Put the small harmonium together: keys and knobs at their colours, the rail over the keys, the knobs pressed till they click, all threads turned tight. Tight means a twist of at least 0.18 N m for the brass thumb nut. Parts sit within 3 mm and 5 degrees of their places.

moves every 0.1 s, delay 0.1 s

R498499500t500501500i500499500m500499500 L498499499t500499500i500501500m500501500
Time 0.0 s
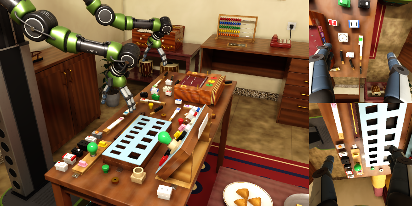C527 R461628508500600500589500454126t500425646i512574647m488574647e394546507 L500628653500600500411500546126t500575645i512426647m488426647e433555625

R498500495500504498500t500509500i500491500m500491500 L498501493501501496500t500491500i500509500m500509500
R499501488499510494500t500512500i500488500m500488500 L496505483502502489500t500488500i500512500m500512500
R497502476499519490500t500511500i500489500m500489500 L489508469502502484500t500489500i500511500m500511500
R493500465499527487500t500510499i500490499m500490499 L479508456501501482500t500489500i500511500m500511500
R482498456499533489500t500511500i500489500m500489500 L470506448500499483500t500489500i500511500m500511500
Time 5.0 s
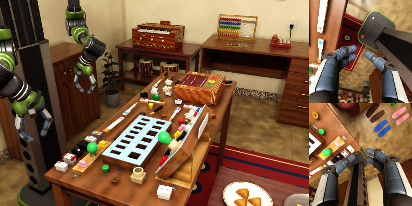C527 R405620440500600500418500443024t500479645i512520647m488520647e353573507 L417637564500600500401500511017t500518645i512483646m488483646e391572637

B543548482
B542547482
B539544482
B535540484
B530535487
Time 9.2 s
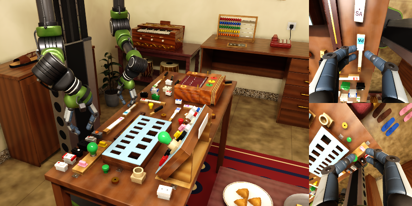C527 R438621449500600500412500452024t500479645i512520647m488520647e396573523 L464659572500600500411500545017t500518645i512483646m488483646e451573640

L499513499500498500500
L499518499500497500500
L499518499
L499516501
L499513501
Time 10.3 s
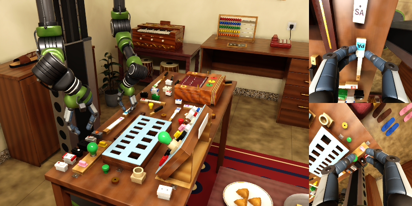C527 R438621449500600500412500452024t500479645i512520647m488520647e396573523 L464668571500600500409500542017t500518645i512483646m488483646e453574636

Lt500496500i500504500m500504500
Lt500496500i500504500m500504500
Lt500496500i500504500m500504500
Lt500496500i500504500m500504500
Lt500496500i500504500m500505500
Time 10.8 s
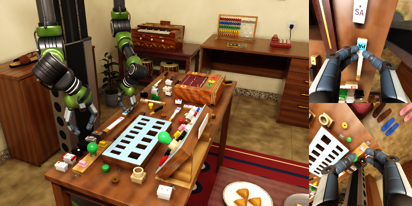C527 R438621449500600500412500452024t500479645i512520647m488520647e396573523 L464668571500600500409500542006t500512645i512489646m488489646e453574636

Lt500499500i500501500m500501500
Lt500496498i500503498m500503498
Lt500494497i500505498m500505498
Lm500505498
Li500505498
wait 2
L500495501
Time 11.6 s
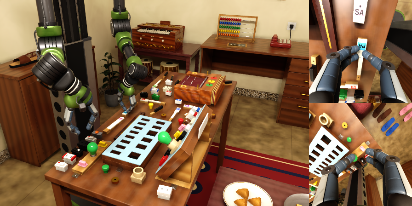C527 R438621449500600500412500452024t500479645i512520647m488520647e396573523 L464668571500600500409500542006t500512645i512489647m488489647e453574636

L500489501
L500485501
L499485501
L499490501
hold
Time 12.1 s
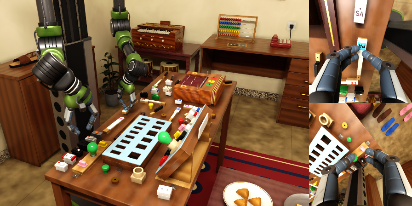C527 R438621449500600500412500452024t500479645i512520647m488520647e396573523 L464663571500600500409500542006t500512645i512489647m488489647e452574638

hold
L500499501
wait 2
L502490498498499499500
L506480496496499498500
L514468496494501496500
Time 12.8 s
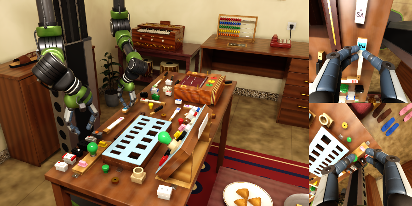C527 R438621449500600500412500452024t500479645i512520647m488520647e396573523 L464661570500600499409501542006t500512645i512489647m488489647e452574639

L524462498493505494500
L538465503491511492500
L549473508491516490500
L556483514492520488500
L558491520495523487500
